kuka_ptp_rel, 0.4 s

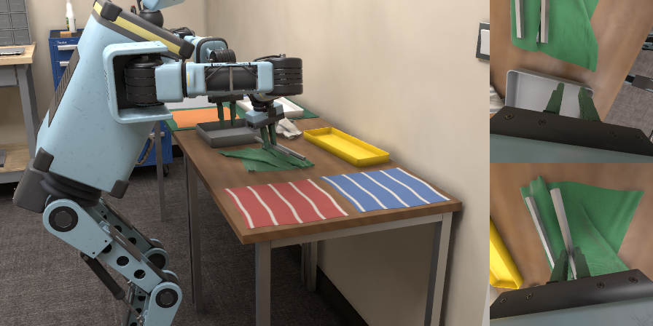R joints 120 14 -103 103 -104 74 -10, 476 2 833, 19 5 -98, -96 -20 -20, 14. L joints 117 51 -95 132 -95 78 -4, 382 165 867, 2 -14 -99, -100 -9 -1, 29. Torso joints 378. Base. Camera -106 -1612 1381, 28 90 -34, 95 -30 -1

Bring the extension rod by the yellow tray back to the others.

R: PTP_REL {A1 0.89, A2 0.10, A3 -2.12, A4 1.05, A5 -6.80, A6 -2.73, A7 3.12}
R: GRIP(7.5)
